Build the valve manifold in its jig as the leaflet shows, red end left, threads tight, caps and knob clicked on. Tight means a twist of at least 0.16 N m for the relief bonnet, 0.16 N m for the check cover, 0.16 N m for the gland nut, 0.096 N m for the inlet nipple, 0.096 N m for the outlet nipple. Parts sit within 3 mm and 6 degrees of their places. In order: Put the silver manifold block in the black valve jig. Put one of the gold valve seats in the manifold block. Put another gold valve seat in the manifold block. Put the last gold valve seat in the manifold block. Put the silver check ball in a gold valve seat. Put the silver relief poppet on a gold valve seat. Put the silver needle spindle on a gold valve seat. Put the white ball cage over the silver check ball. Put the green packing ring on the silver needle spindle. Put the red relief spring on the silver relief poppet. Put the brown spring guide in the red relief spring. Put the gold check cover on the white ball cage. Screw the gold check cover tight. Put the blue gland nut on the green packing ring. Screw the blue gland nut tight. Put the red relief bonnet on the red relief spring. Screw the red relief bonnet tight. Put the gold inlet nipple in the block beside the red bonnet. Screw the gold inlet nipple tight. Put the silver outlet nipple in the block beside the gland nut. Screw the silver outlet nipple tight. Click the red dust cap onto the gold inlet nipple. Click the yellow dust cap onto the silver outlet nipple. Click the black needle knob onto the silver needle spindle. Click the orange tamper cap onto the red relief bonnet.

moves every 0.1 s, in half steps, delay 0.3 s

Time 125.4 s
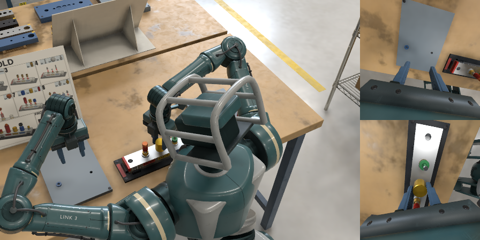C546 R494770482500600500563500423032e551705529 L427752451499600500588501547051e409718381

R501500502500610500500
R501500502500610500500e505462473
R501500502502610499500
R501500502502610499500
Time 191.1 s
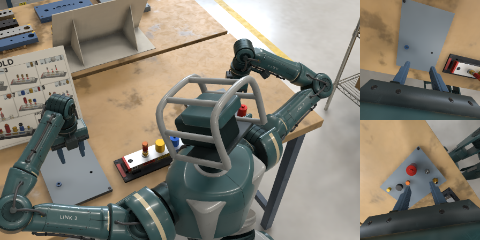C546 R559753520500600500499500400048e626732517 L427752451499600500588501547051e409717381

R488500512500494500500 B499504488
R485500514500494500500 B498506485
R482500518500494500500 B497507483
R478500520501492502500 B497508481
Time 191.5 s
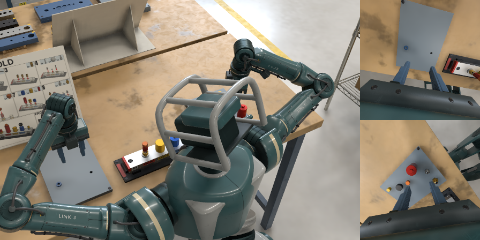C546 R559753520500600500499500400048e627729514 L428752453499600500589501545051e408717383

R478500522500490500500 B498508479
R476500523500492500500 B498509478
R476500523500492500500 B497509478
R479500521501492502500 B497508478
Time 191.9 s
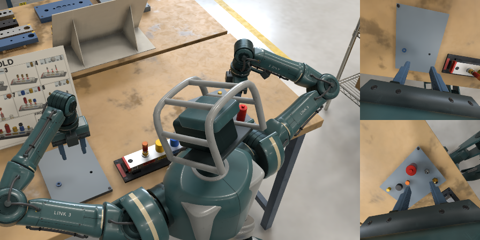C546 R559753520500600500500500400048e628724507 L428752456498600500592501540051e404717387

R481500520503492501500 B497507479
R481500520502492499500 B498507481
R481500516500492500500 B498507484
R486500512 B498506487
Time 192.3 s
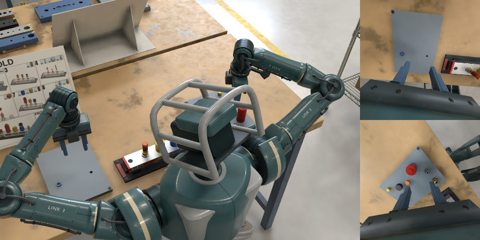C546 R559753520500600501499501400048e628719499 L429752460498600500594501533051e401717392

R489500510500496500500 B498504490
R493500508 B499502493
B500501496
hold
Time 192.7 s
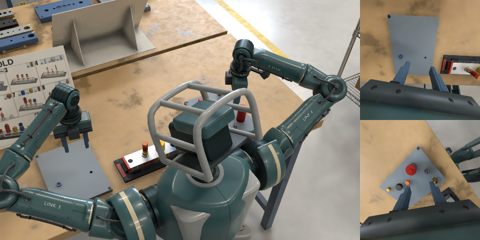C546 R559753519500600500499500400048e627716495 L429752462499600500596501529051e398717396

hold
R500502500500496500500
R503504501500490500500
R509504505500474500500e504526509
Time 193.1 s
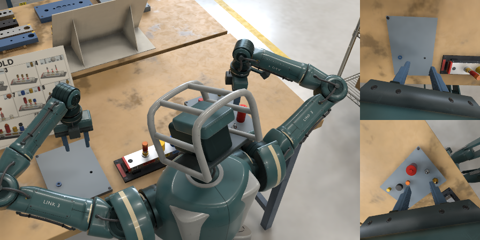C546 R559753520500600501499501400048e627715494 L429752462499600500596501529051e398717396

R515502508500456500500e505536511
R519502511500440500500
R521502512500428500500
R524504513500424500500
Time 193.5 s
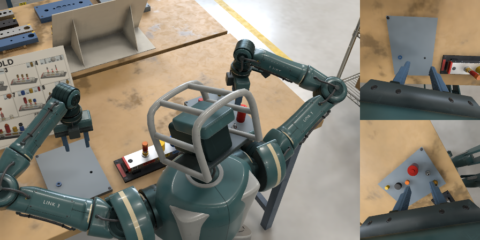C546 R561753521500600501524501403048e628720496 L429752462499600500596501529051e398718396

R524506513500426500500
R521512510500434500500
R517518507500444500500
R512522505499462498500
